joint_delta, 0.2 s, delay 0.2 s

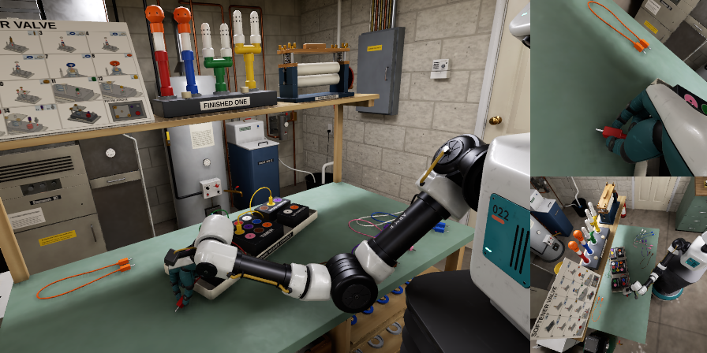R joints 40 -1 75 -18 -79 43, 643 -268 25, 11 13 -98, 75 -66 -1, 3, tips 15 33 125, 16 59 126, 7 44 70, -10 41 62, -22 40 56. Torso joints 326. Base. Camera 427 356 547, -2 -95 -32, -100 4 -6

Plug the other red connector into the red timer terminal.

R514496515514477480497t500504499i500497499m500500500r500500500l500500500 B500500500
